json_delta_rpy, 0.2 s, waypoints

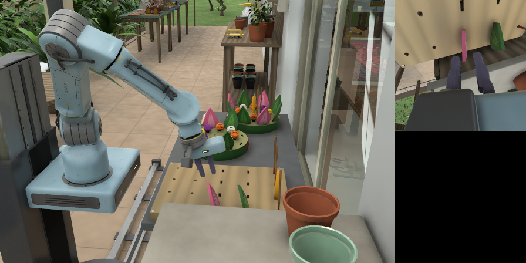R 473 -143 109, 28 3 -96, 95 10 28, 20. Base. Camera 576 -1049 629, -12 91 -40, 99 13 -1

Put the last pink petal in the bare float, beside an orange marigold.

{"arm": {"position": {"x": -1.8, "y": -16.8, "z": -8.5}, "rotation": {"roll": 0.0, "pitch": 0.0, "yaw": -5.7}}, "base": {"forward": 0.0, "left": 0.1, "turn_left": 0.0}}
